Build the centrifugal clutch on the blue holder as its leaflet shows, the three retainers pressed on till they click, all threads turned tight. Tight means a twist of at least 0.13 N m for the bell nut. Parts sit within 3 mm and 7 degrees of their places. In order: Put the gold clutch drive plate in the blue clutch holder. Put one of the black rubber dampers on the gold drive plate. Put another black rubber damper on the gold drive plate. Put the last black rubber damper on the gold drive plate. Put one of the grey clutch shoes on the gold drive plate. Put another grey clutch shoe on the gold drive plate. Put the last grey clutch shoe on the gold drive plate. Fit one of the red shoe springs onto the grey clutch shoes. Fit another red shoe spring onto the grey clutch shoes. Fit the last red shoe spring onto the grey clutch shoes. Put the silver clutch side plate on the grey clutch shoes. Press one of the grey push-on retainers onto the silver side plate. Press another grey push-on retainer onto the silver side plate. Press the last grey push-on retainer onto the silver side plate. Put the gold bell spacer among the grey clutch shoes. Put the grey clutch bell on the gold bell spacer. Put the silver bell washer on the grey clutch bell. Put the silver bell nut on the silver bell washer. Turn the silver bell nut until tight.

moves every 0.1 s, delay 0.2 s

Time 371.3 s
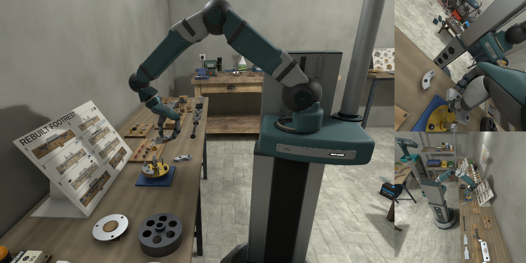C523 R470592458493599489599506486022t514515626i520553625m504552624e517490441

hold
hold
hold
R500499499500500500500
hold
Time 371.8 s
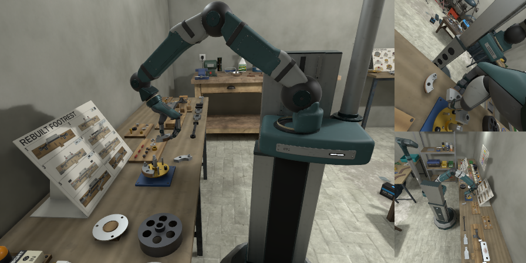C523 R471592460493599489599505484022t514515626i520553625m504552624e516490442

R500500500
hold
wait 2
B503500503
B510500511
B515500516
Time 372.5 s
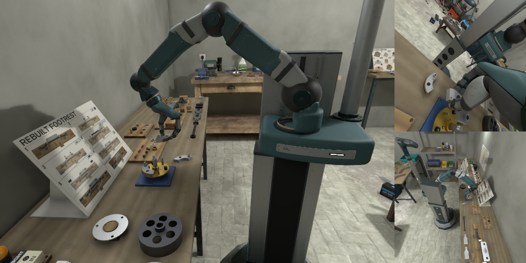C523 R471592460493599489599505484022t514515626i520553625m504552624e516490442

B512500513
B502500511
B491500521
B483499539
R500499500 B478499553
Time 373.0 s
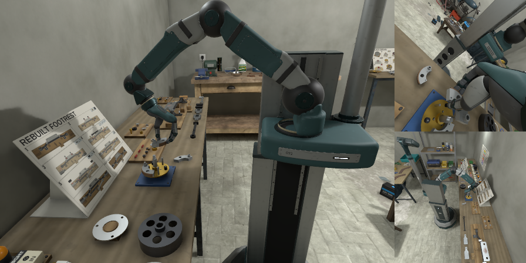C523 R468592450494599489599505489022t514515626i520553625m504552624e515490435

B477499555
B480499549
B486499535
B493500516
R500500500
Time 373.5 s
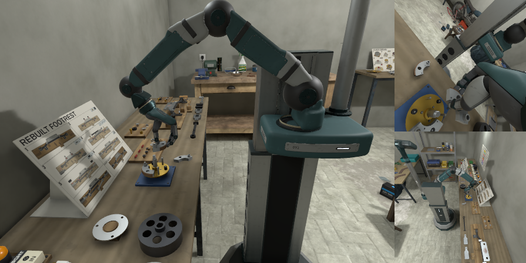C523 R469592440496599488600505507022t514515626i520553625m504552624e517490434

hold
hold
hold
hold
hold
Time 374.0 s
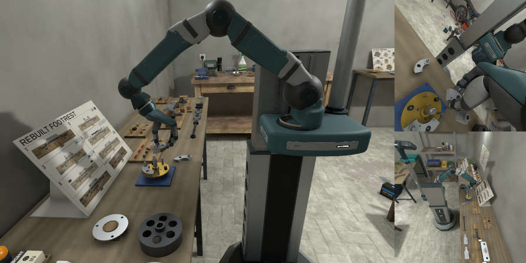C523 R469592440496599488599505509022t514515626i520553625m504552624e518490434

R500511502
R501523505500501499500
R501528506500502499500
R500527506
R501521503500501500500
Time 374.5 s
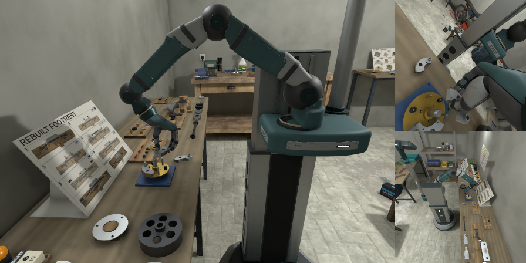C523 R469599441497599488600504507022t514515626i520553625m504552624e516493435

R501514501
R500507500
hold
hold
hold
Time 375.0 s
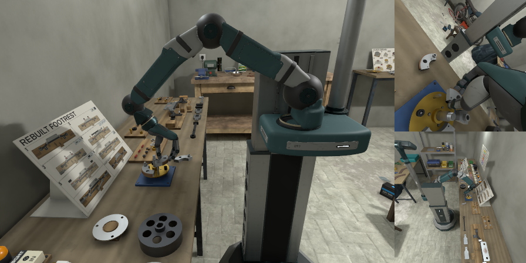C523 R469607442497599488600504506022t514515626i520553625m504552624e512499436

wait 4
R500500500500500499500
R500502500
R500504500
R500505500
R500506500
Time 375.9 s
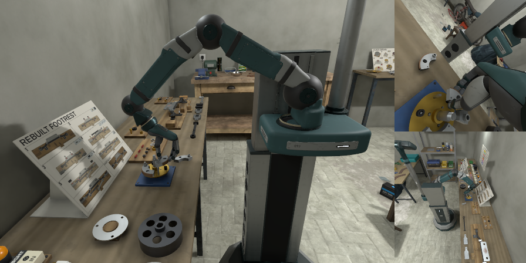C523 R469608442498599488600503506022t514515626i520553625m504552624e511499436

R500506500
R500505500
R500505500
R501505500
R501505500
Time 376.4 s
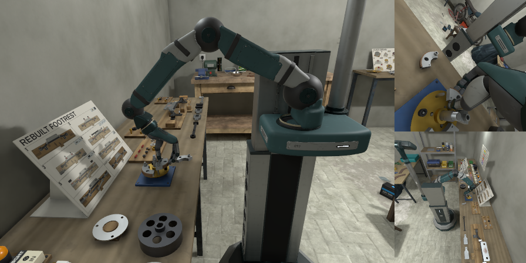C523 R469611442498599488600503506022t514515626i520553625m504552624e510501436

R500505501
R500506501
R500499500
hold
hold
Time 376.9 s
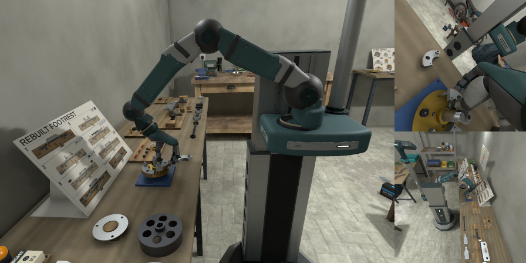C523 R469612442497599488600504506022t513516626i520553625m504552624e510502436

hold
hold
hold
R500500500
R500503500
R500505501
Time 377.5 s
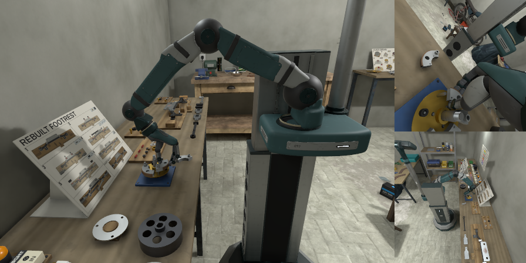C523 R469612442498599488600503506022t513516626i520553625m504552624e510502436

R500505501
R500499500
hold
hold
hold
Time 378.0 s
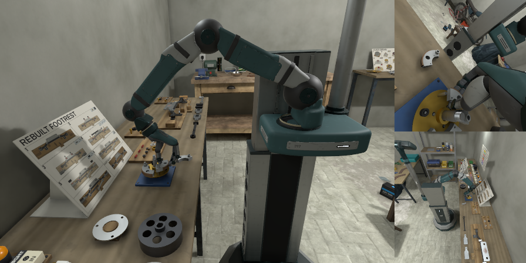C523 R469613442498599488600503506022t513516626i520553625m504552624e509502436

hold
R500500500
R501500500
R502499501
R502499501
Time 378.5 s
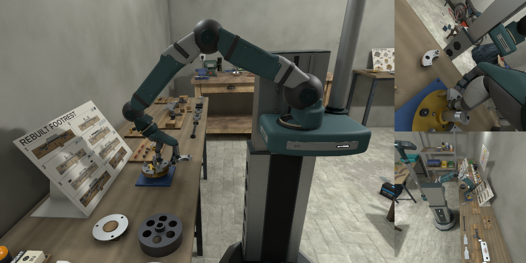C523 R469613442498599488600503506022t513516626i520553625m504552624e509502436

R500500500
R498501500
R497501500
R498501500499499500500
R500501500
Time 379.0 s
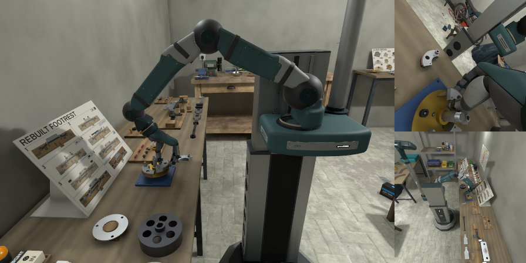C523 R469613442498599488600503506022t513516626i520553625m504552624e509503436

R501500500500500500500
R503500500
hold
R500501501
hold
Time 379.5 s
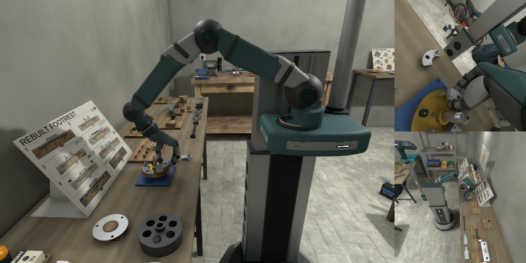C523 R469613442498599488600503507022t514516626i520554626m504552624e509502436

R499501500
hold
hold
hold
R500503500
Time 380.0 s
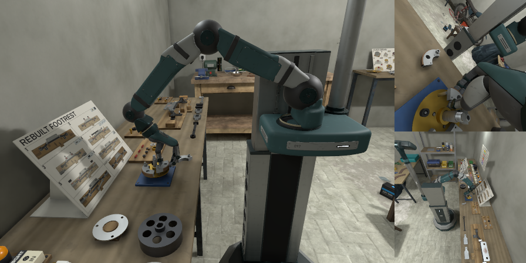C523 R469614442498599488600503507022t514516626i520554626m504552624e509503436

R500504501
R500504501
R500504500
R500500500
hold
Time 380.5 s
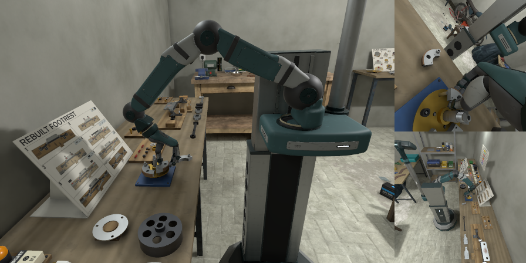C523 R469614442497599487600503507022t513516626i520553625m504552624e509503436

hold
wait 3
Rt501494500i501501500m500499500
Rt503487499i502502500
Rt504483498i503504500
Rt505484498i501502500m500499499
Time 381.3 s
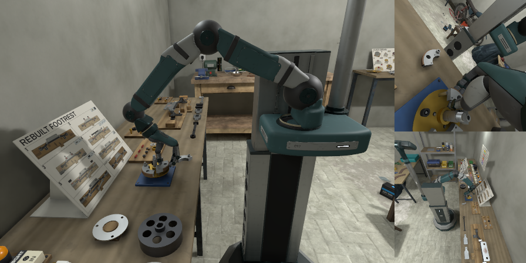C523 R469614442498599487600503507024t513514626i521554625m504553624e509503436

Rt504484499i499500500
R496500500t501484499i498498500
Rm500501500
Rt503485498
Rt502485498
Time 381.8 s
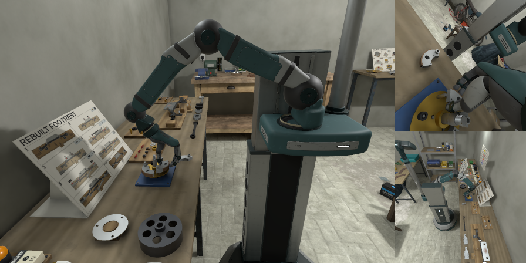C523 R470614442498599487600503507028t517510626i521555625m504551624e509503436

Rt500485498
hold
hold
R496495500t500485498
R496490500t501485498
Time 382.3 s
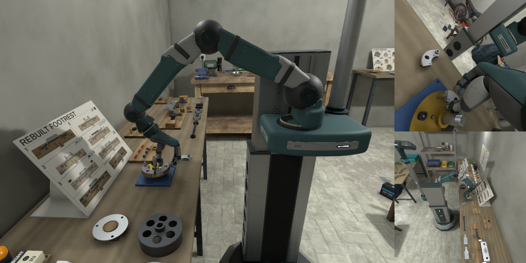C523 R470614442498599487600503507028t517510625i521554625m504552624e509503436

R496485500
R496482498t497487498
R498482497t496491499
R499484497t493493499
R499488497t490494499
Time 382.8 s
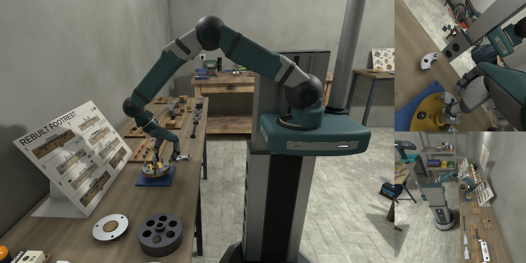C523 R469608443498599488600503506039t523499624i521554625m504552624e512499436

R499491498t487496499
Rt482497498
Rt482497498
Rt482497497
Rt481497497
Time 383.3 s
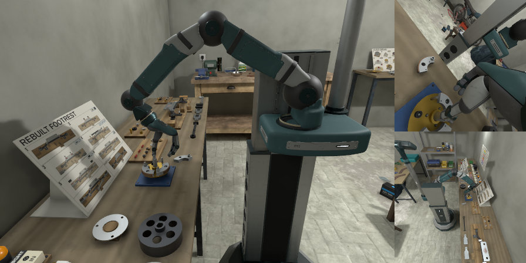C523 R469603443498599488600503506046t518493624i521554625m504552624e513497436

Rt481496496
Rt481495496
Rt481494495
Rt481494495
R499499493499497501500t484495495
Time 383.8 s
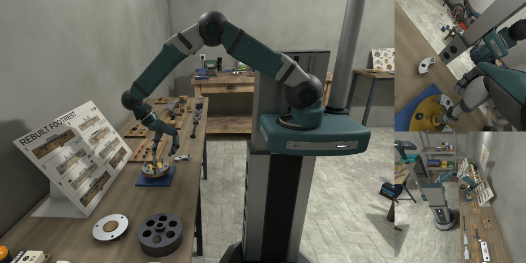C523 R469603444498599488600502505048t514490624i521554625m504552624e513497437

R500501500495492505500t500496498m500500501
R501502508490486510500t506495499m500501501
R501503514486479515500t507497500
R501503516485474518500m500501501
R501504517487471520500
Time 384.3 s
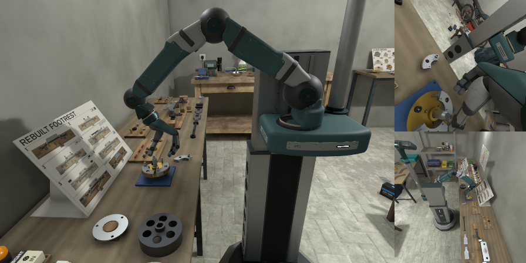C523 R469604444491597476597514519057t501481618i521554625m504553624e517492439

R500504517489469520500t501499500
R500504517492468520500m500501500
R499504516495468519500
R498503515498467518500
R498503514501466518500
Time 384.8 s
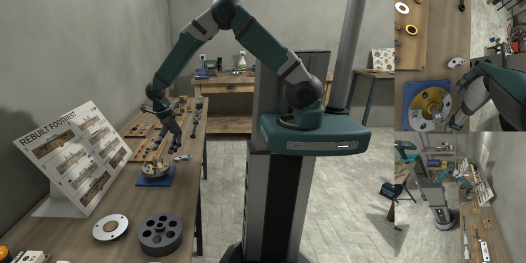C523 R469605453481583448562552559059t504480618i521554625m504554625e526484445

R499503514503466517500
R499502514506466515500
R498502514508466514500
R498503514510466513500
R498502513512466512500
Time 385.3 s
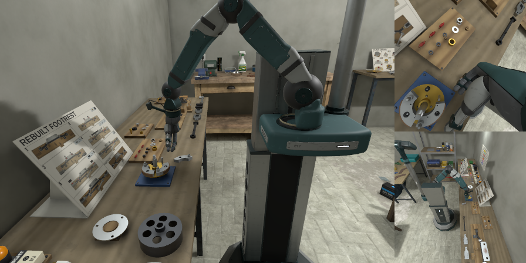C523 R468607461492581442498558581060t504480618i521554625m504555625e531481448

R499502512514466511500
R499502512516467511500
R499502511517469509500
R499502509516473507500
R500501507514479506500
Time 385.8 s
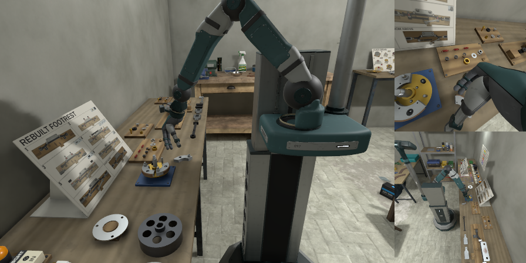C523 R467609468504593464437531572060t504480618i521554625m504555625e533479449

R500501505510485504500
R500501503507490502500
hold
hold
R500500500500500500500
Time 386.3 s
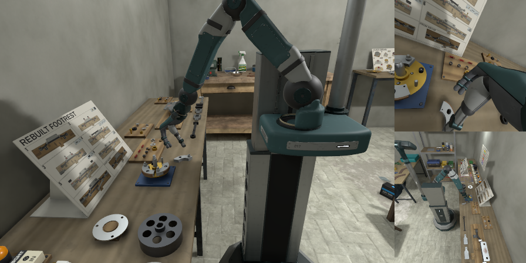C523 R467609472505599485416513553060t504480618i521554625m504555625e533479450

hold
B501500499
B508500489
B521499472
R500499499 B534499454
B542498445
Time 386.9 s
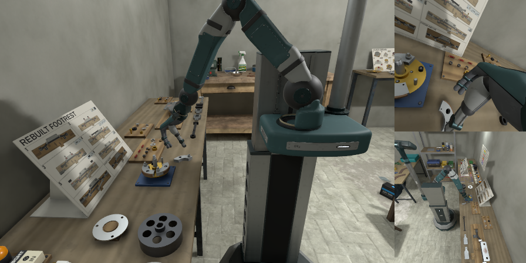C523 R468610473505599484418513556060t504480618i521554625m504555625e533479448

R500500500 B542498444
B535498453
B522499470
hold
R500500501
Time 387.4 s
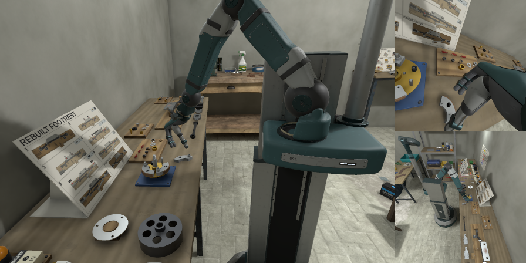C523 R472609473502599484429512569060t504480618i521554625m504555625e532479438

hold
hold
hold
hold
hold
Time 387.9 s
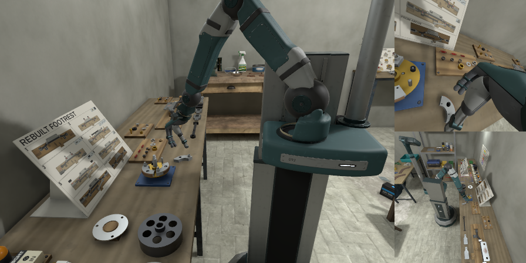C523 R472609473502599484429513569060t504480618i521554625m504555625e532479438

hold
R499511500
R499520500
R499520500
R500513500
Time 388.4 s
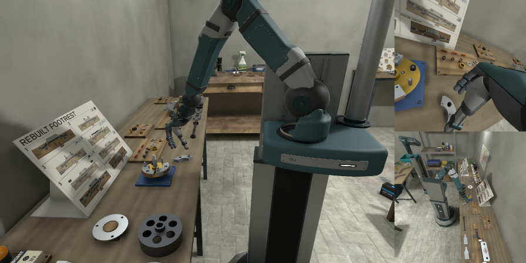C523 R471614473502599484429513569060t504480618i521554625m504555625e529482439

R501506499
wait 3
R500500500
hold
hold
Rt508493498i500495498m500495497
Rt510506504
Rt508516506i500496498m500496497
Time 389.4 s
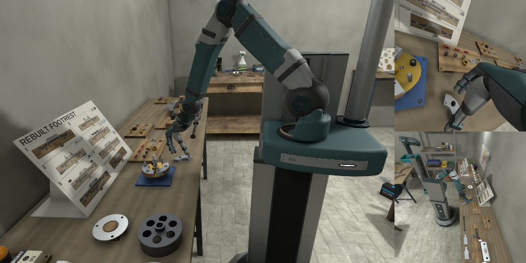C523 R471617473502599484429513569060t504480618i521554625m504555625e527484441

Rt504519506
Rt502517503
Rt502512501
hold
hold
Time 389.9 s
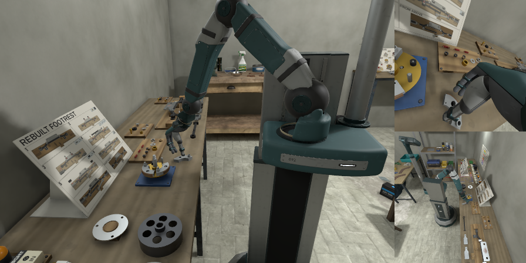C523 R471617473502599484429513569037t514498624i521549623m504550622e527484441

Rt500501500
hold
hold
R500505499500500501500
R500510499
R500514500500500500500
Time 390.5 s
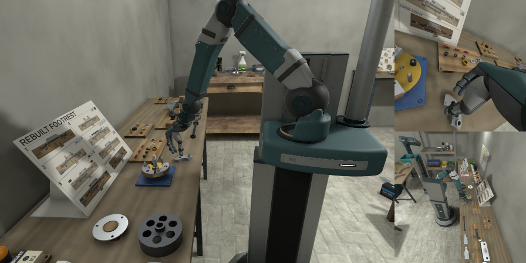C523 R471618473501599484429512569031t515503624i521549623m504550622e527485441

R499514500
R500511500
R500508500
R500504500
hold
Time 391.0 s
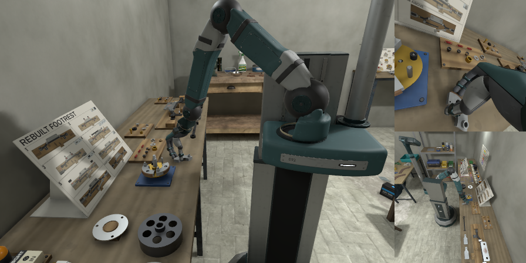C523 R471624473502599484429512569031t515503624i521549623m504550622e523489443

hold
Rt500515500
Rt499519501
Rt499518500
Rt498518499
Rt497521497i500497498
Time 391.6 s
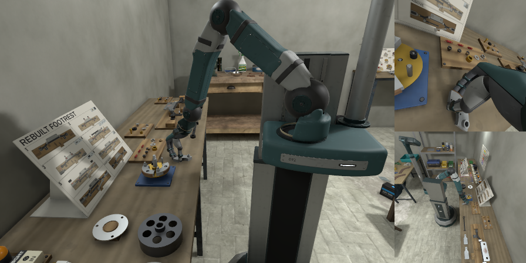C523 R471625473501599484429512569023t515512625i521551623m504551622e523489443

Rt496521497m500497498
Rt496520497i499494497m501494497
Ri499490496m501491495
Rt498518497
hold
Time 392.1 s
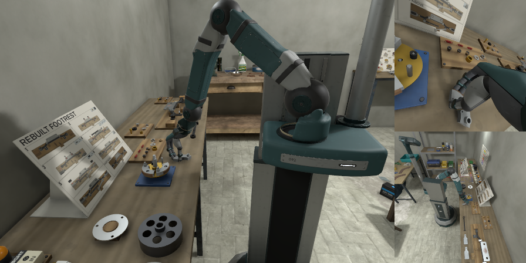C523 R471624473501599484429512569021t511517625i521552624m505554623e523489443

hold
hold
R495491493500498500500
R489480485500495500500
R482471476501492500500
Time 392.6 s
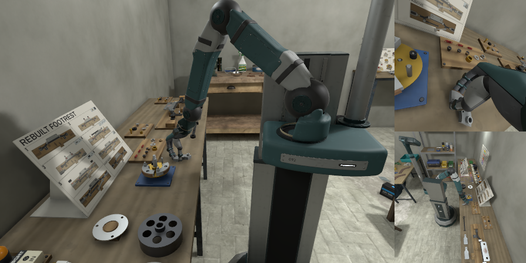C523 R470623472502599484428512568021t509516625i522551623m505554623e523488442

R478466470501490500500
R476464467501489499500
R475464466500489499500
R474464466500490500500
R474464466500490500500
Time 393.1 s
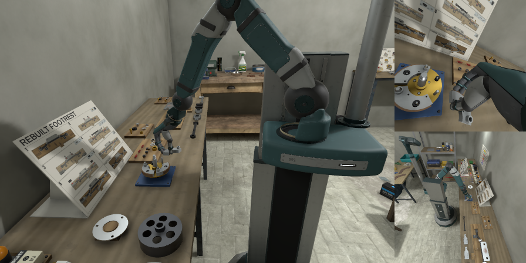C523 R460606457505599487417512555021t508516625i521551623m505554623e528478430

R475465466500490499500
R475465465501490500500
R475465465501490500500
R475465465500490499500
R475464465500491499500
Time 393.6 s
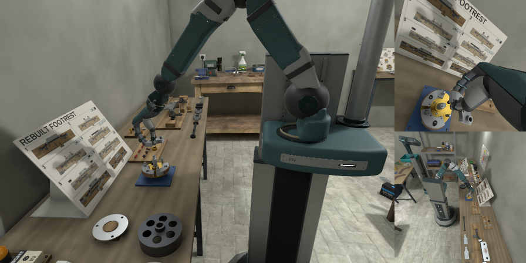C523 R447587439508599489408511538021t508516625i521551623m505554623e533472419

R475465466501491500500
R475465466501491500500
R475465466501491500500
R476465465501492500500
R476466466500492500500
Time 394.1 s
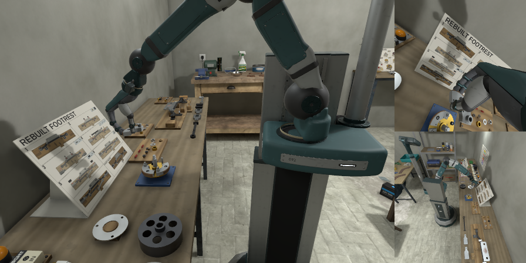C523 R434568422510599492403512522021t508516625i521551623m505554623e534471412

R479470470500493500500
R484476476500494500500
R489483483500496500500
R493489489500498500500
R496494494
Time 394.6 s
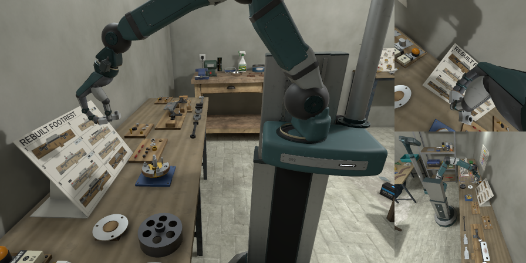C523 R424554408511599495401512511021t508516625i521551623m505554623e532472408

hold
hold
hold
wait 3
B502500505
B506500519
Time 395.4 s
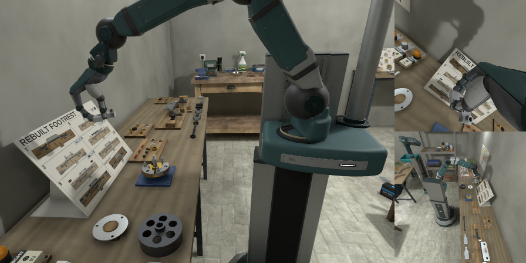C523 R423552406511599494401512510021t508516625i521551623m505554623e531473408

R500500499 B511500539
R500500498 B515501554
R501500498501499500500 B516501560
B515501554
B511501540
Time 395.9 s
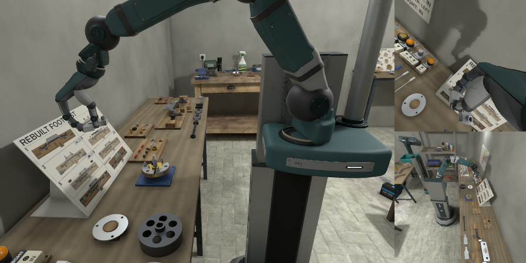C523 R425552380512599496401512497021t508516625i521551623m505554623e532473396

R499499502 B506500520
R499499502 B507500505
R500499503500501500500 B515500498
R500500499 B526500500
B537501504
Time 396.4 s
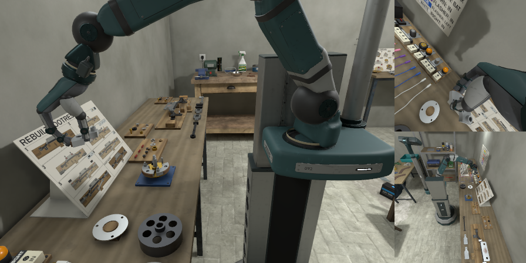C523 R427552366512599497401512490021t508516625i521551623m505554623e533473387

B546501506
B553501504
B559501503
B564501503
B567501502
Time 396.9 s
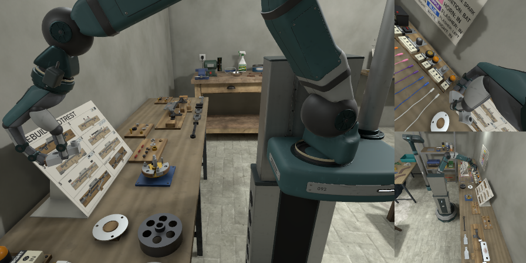C523 R425552340512599497401512490021t508516625i521551623m505554623e531473362

B568501501
B566501500
B563501500
R500499501500500500500 B559501499
B553501499
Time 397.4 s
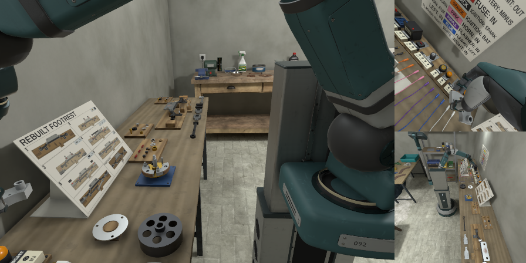C523 R423552303512599497401512489021t508516625i521551623m505554623e528473326

B544501498
B535501498
B524501498
B513501498
B505501497
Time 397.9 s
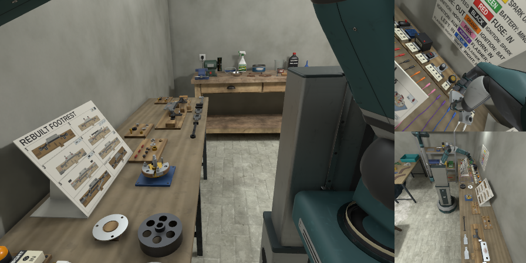C523 R421552281512599497401512489021t508516625i521551623m505554623e527473304

B501501492
B501501483
B503501474
R500500501 B504501465
B505500456
